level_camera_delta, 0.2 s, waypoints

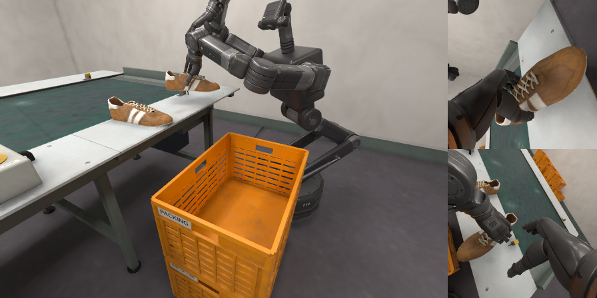R -107 65 1082, 0 100 0, -98 0 -20, 96, tips 15 -12 123, 21 106 124, 4 106 125, -13 107 122, -28 104 102. L -161 217 1008, -45 89 5, -11 0 -99, 68, tips 15 -5 124, 21 -88 125, 4 -87 126, -12 -84 122, -28 -83 109. Camera 1113, 0 51 86, 100 0 0

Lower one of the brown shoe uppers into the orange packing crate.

R500500500 L515499478501489500486t500475498i500515500m500507499r500503500l500499500
